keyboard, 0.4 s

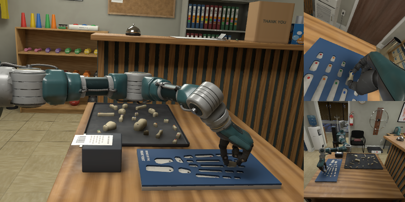R 249 362 752, 1 98 21, 100 0 -3, 9, tips 15 31 125, 16 66 125, 7 45 66, -10 42 59, -22 40 54. Base. Camera 413, 1 26 97, 100 -6 0

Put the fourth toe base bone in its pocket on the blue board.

> a5 f12 s1 x9
